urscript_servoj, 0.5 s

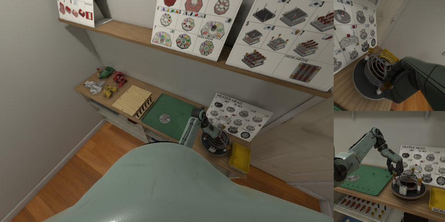R joints 33 8 102 -39 -107 78, 389 -344 1012, 0 0 -100, -55 -83 0, 19, tips 19 36 149, 31 74 150, 8 74 150, -14 48 79. Torso joints 839. Base. Camera 100 -8 1807, 56 -5 -83, -10 -100 0
servoj([0.5699, 0.1441, 1.7880, -0.6772, -1.8661, 1.3575])
rq_move(213)
set_thumb([0.019, 0.036, 0.149])
set_index([0.031, 0.074, 0.150])
set_middle([0.008, 0.074, 0.150])
set_ring([-0.014, 0.048, 0.079])
set_torso([0.839])
set_base([0.000, 0.000, 0.0000])

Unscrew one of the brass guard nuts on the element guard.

servoj([0.6300, 0.0175, 1.9430, -0.5458, -1.6002, 0.9359])
rq_move(253)
set_thumb([0.020, 0.053, 0.144])
set_index([0.030, 0.068, 0.148])
set_middle([0.007, 0.068, 0.147])
set_ring([-0.014, 0.049, 0.072])
set_base([0.000, 0.000, 0.0005])
